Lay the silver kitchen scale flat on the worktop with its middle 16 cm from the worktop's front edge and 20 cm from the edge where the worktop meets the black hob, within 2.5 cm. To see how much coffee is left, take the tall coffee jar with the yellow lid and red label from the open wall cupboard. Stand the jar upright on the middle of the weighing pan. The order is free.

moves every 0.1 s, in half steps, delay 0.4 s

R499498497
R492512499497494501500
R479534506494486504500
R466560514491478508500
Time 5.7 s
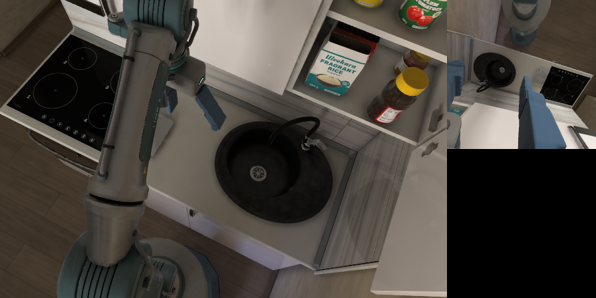C567 R483645331500600500410500544090e465628251

R456580519490472511500
R448592523487468515500
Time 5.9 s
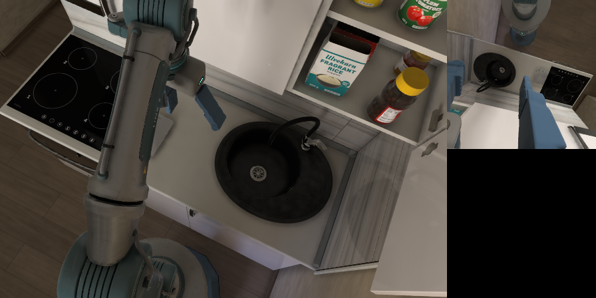C567 R483645331500600500410500543090e465628251

R446596522487468515500
R446598524489470515500
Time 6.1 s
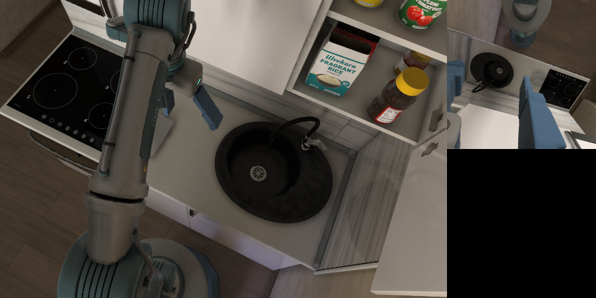C567 R480650332498600498407499538090e465628251

R446598522490470516500
R446596522490472518500
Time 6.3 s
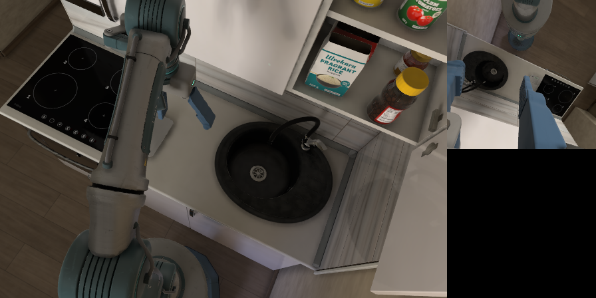C567 R475659335494600493404496527090e465628252

R446596522490474518500
R446596524490474516500
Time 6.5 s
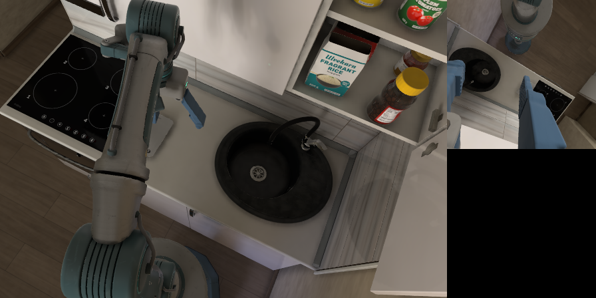C567 R470670337491599487402493516090e465628255

R447596525492476516500
R447596525492478516500
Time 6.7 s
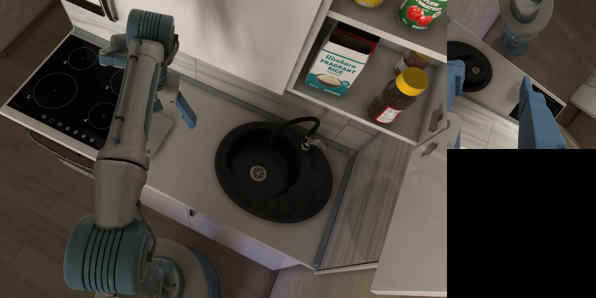C567 R466678340488598483401489508090e465628258

R448598523492478516500
R448598523495480515500
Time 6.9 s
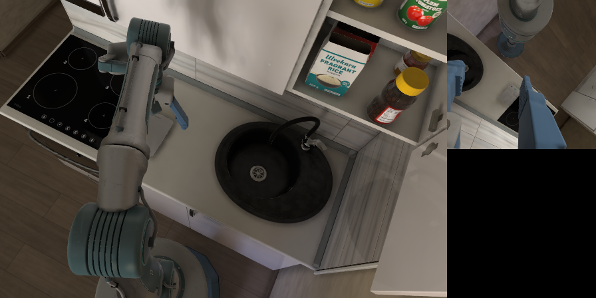C567 R459691343483596476402482497090e465629263

R448598523497482516500
R450596523497482516500
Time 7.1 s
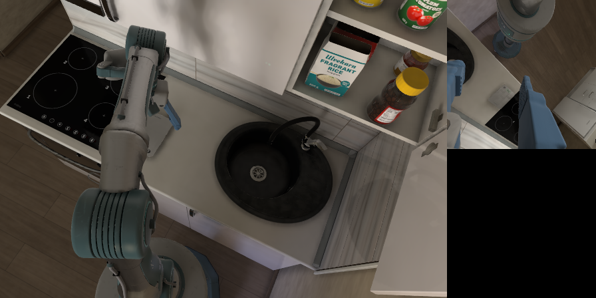C567 R453701346480594471404476489090e465630269

R449596525497484516500
R449596527499484515500
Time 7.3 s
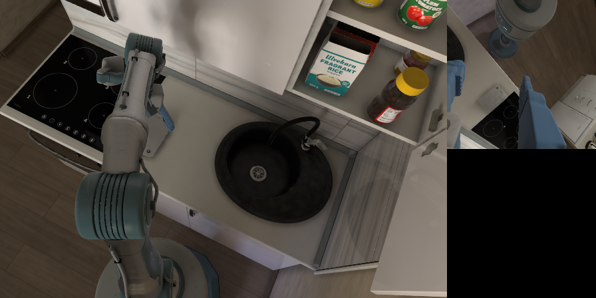C567 R447712349477591466406470482090e464632277

R449598525501484515500
R449596525504486514500
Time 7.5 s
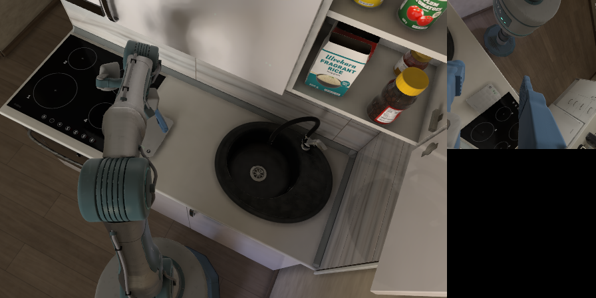C567 R443719351476590464409466478090e462634284

R452596530504488514500
R454596537506488513500
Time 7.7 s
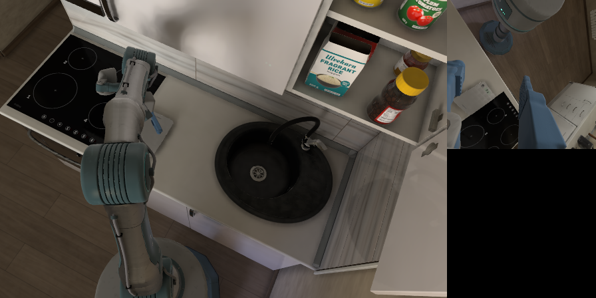C567 R436732355473587460413460471090e461638292

R458596543508490513500
R461594548510492514500
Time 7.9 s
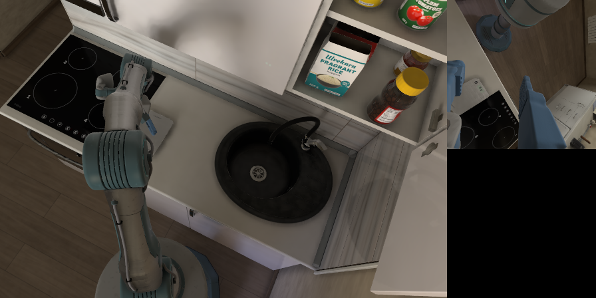C567 R432740357471586458416456467090e459642300

R465592554515494513500
R469590561517494512500
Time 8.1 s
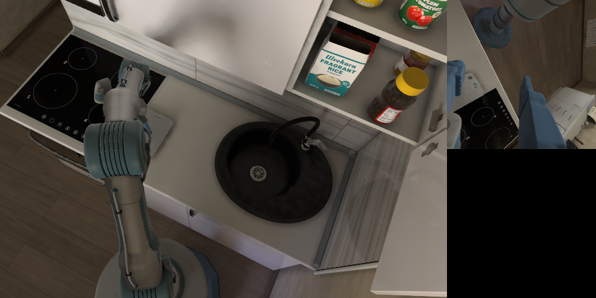C567 R426753362469585457421452462090e456647307

R471588568520494511500
R475586576521496511500
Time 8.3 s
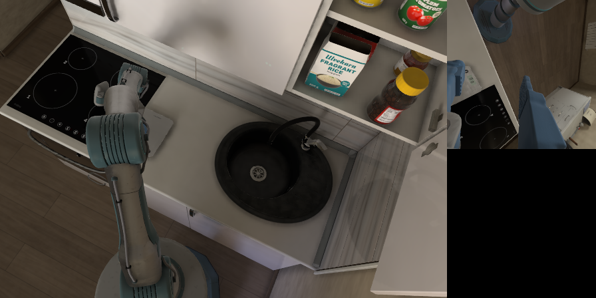C567 R421764367467584458425449458090e454653315

R479582582523498512500
R486578586526498511500
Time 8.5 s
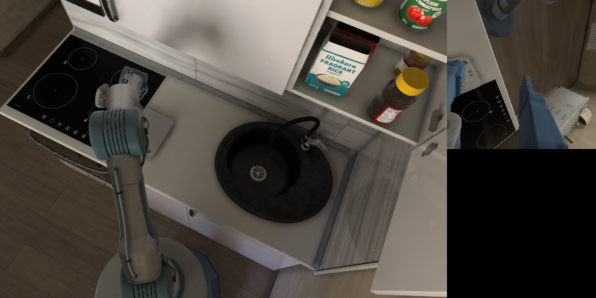C567 R418774373464585461429448453090e452660322

R491574590527498509500
R492570594529500508500
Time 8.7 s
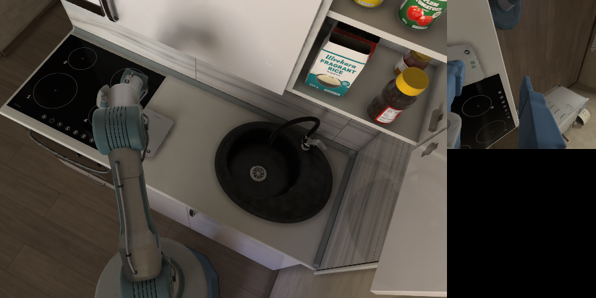C567 R414783380462585465432448448090e451667328

R493568597531500508500
R495568597531500508500
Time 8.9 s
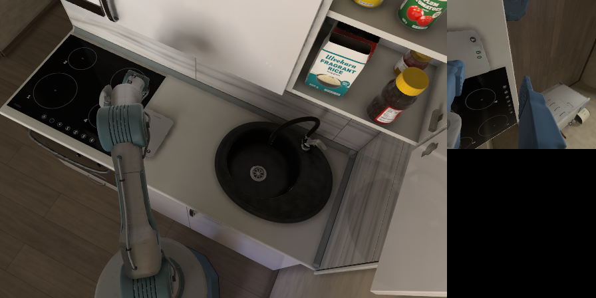C567 R412792389459586471435450443090e450675333

R497568598532500506500
R495570595534500505500
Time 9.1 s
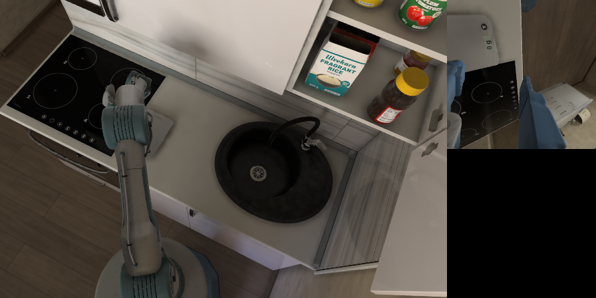C567 R411800398457587478437453438090e450682338

R495572591535498503500
R494578580530500504500
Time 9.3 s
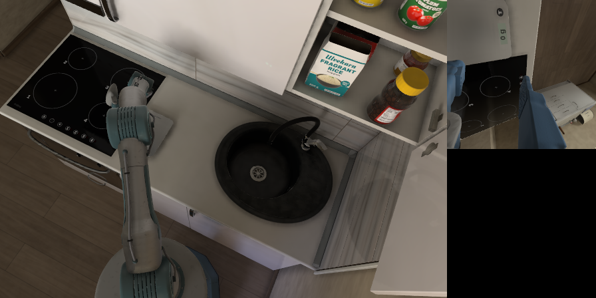C567 R410807408454588486439458433090e450690342

R494582570524500504500
R495574553518502502500
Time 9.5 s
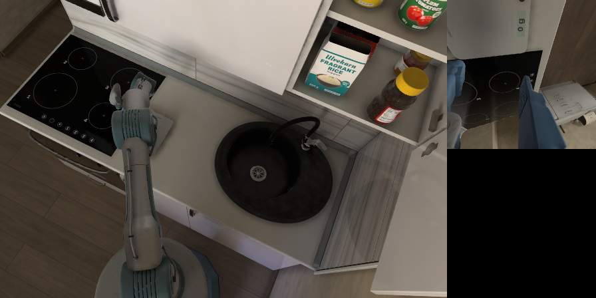C567 R410813416453588493440462430090e450700345

R496558537512502502500
R497532520510502501500
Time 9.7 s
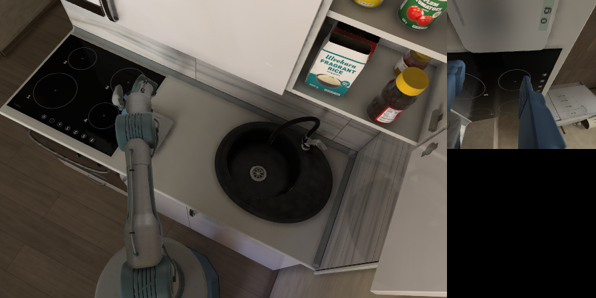C567 R409823428452588504441471424090e450709347

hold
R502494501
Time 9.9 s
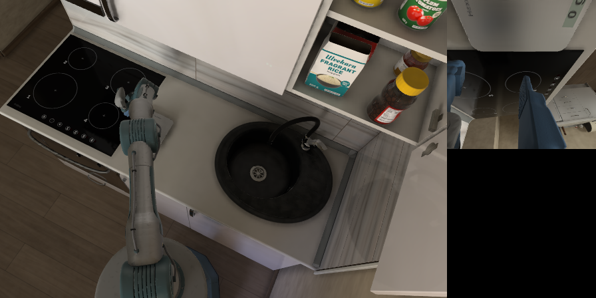C567 R408833434451587509442476422090e450721349

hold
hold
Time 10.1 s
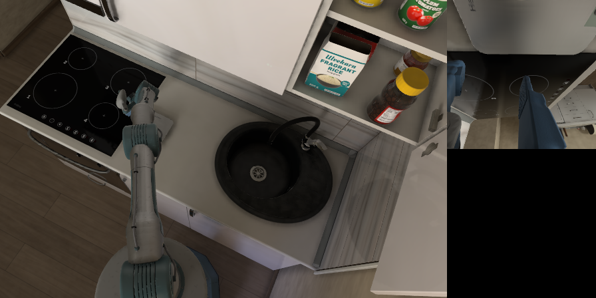C567 R408837437451586512442477422090e450730349

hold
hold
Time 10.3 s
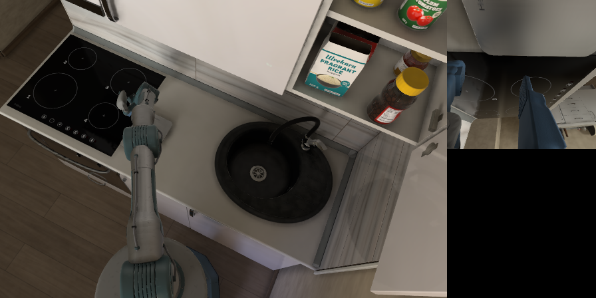C567 R408839438451586514442479422090e450733349

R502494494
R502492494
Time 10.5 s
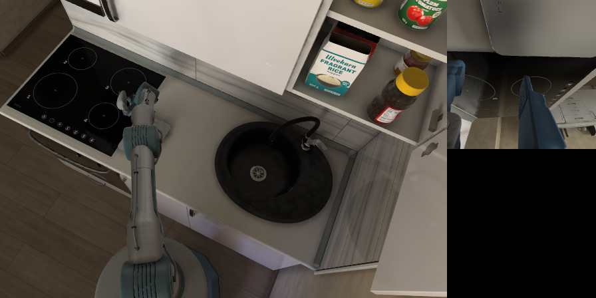C567 R408839438451586514441479422090e450732349

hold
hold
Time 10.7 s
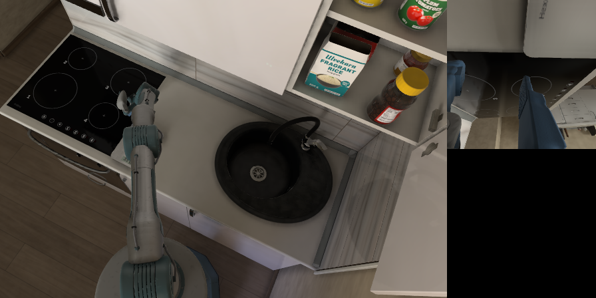C567 R408839439451586514441479422090e450732349

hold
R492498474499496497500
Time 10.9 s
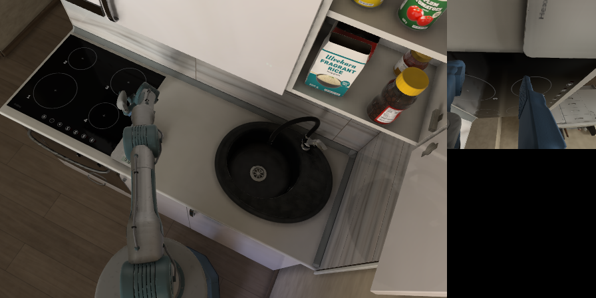C567 R408839438451586514441480422090e450732349

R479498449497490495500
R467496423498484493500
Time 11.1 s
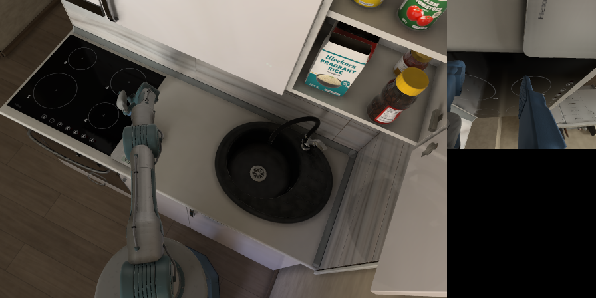C567 R408839438451586514441479422090e450731349

R462498407499480491500
R458500397497480491500
R458500397495478490500
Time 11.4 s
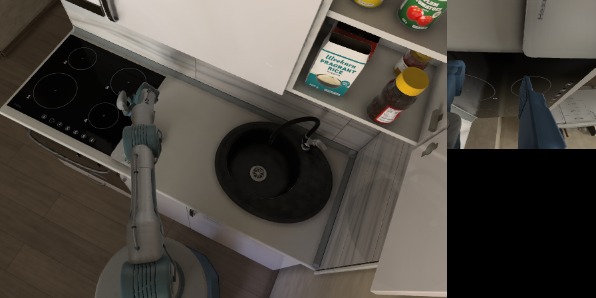C567 R407839437451586514442479421090e449730349

R459500402495478490500
R461502409497480491500
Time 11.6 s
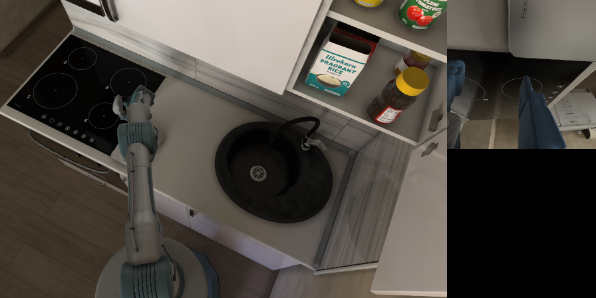C567 R405839432452587511444480419090e446724349

R471514429496486492500
R482524454497490495500
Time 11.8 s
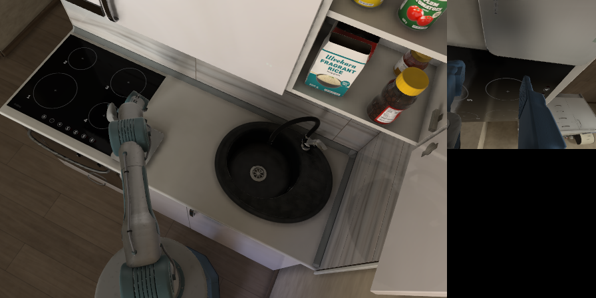C567 R399840420455589507451482415090e442717347

R493536477
R499540489
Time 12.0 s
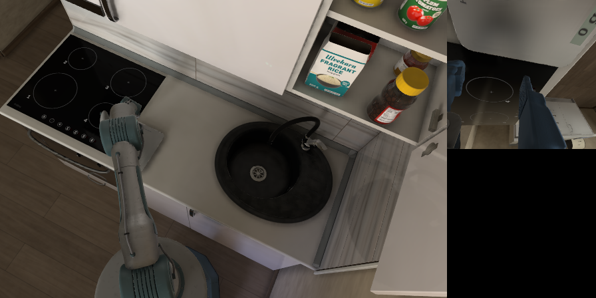C567 R396840412457590503456482412090e438712345

R506530496
R510518495
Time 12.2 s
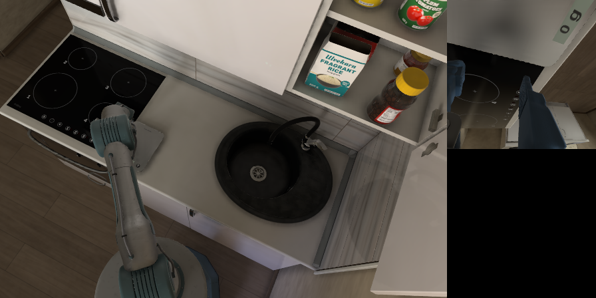C567 R391841402461592500461483409090e434709344

R517506493
R527502488500500500500
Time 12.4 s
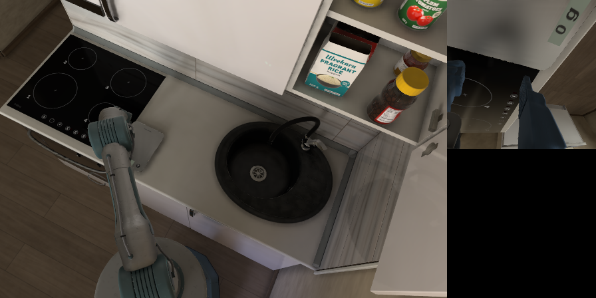C567 R390844400462592498463483409090e432712344

R545500486
R565502484497500501500
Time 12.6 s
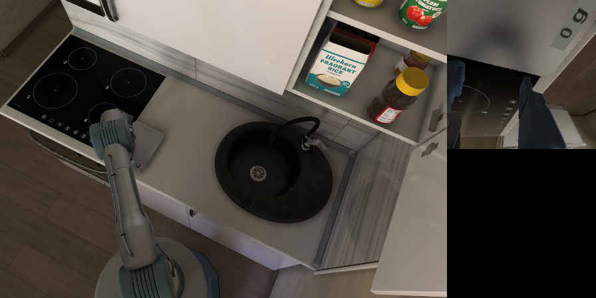C567 R390849399462592497463482409090e432715344

R576502481
R580502481
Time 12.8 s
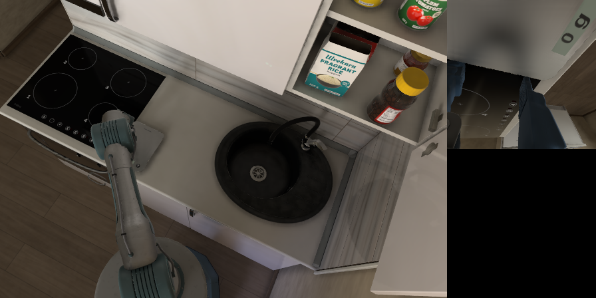C567 R391850399462592498463482409090e433715345

R580500481498502499500
R578500480
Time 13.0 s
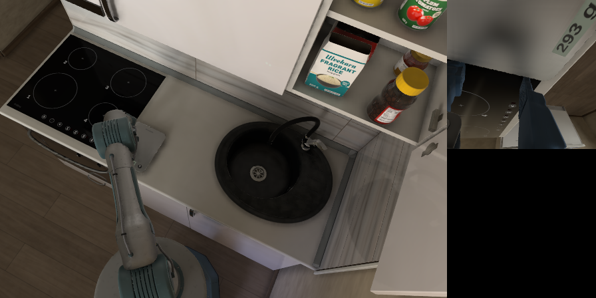C567 R395850398462592498464483408090e435714345

R567498482
R551498486
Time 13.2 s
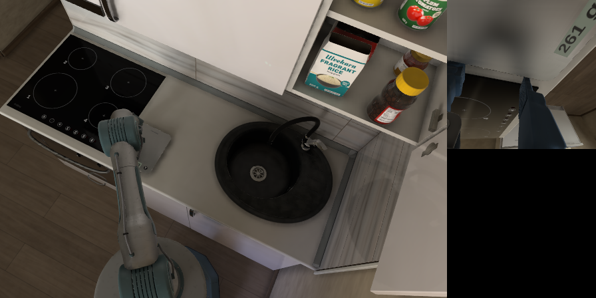C567 R402851397461592497464482408090e440713346

R531498489
hold
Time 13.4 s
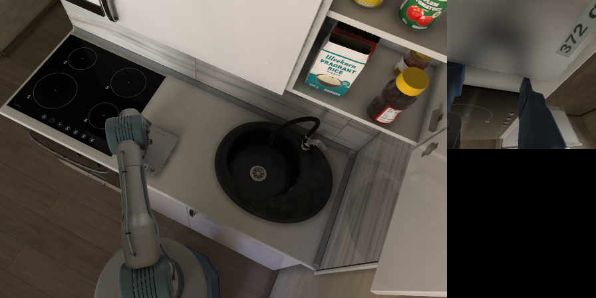C567 R408851395461592497464482408090e444711347

R506498496
hold
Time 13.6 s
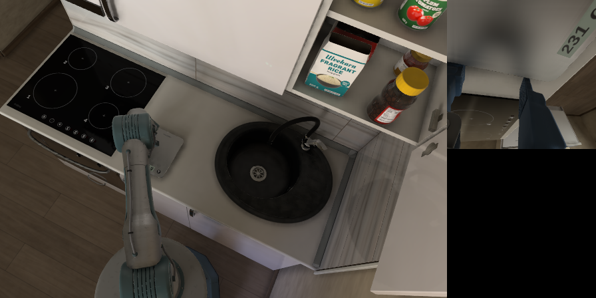C567 R417851394461592497464481409090e449710347

R503494497
R501470496
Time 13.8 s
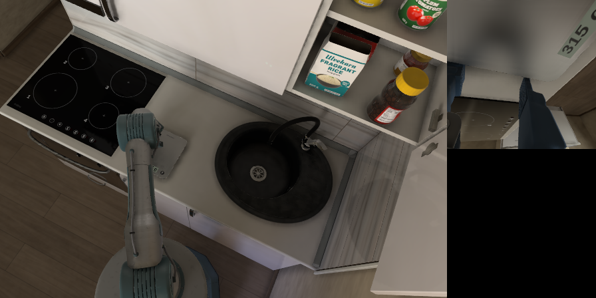C567 R420851393461592497464481409090e451710348

R503440497502502501500
R512406496504504501500
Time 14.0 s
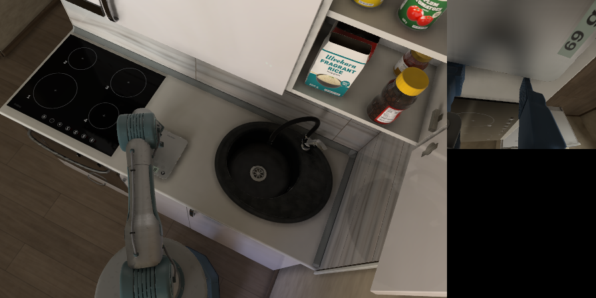C567 R420851393461592497464481409090e451709348

R527388490504508501500
R550386483501518503500
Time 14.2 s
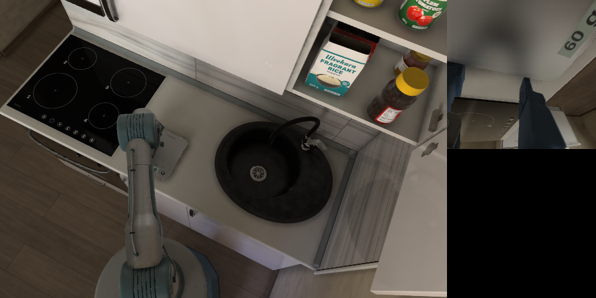C567 R421851393461592496464481409090e451709348

R573394476497526503500
R590402471496530505500
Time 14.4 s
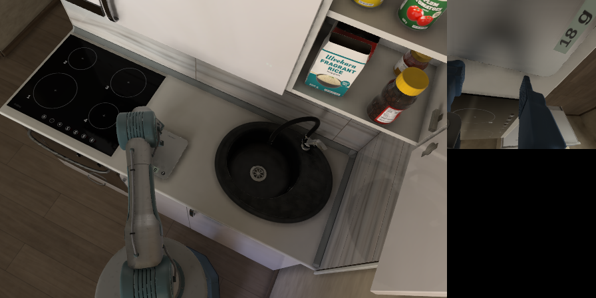C567 R421848393461592497464481409090e451704346

R594406470496532505500
R595410469498534506500
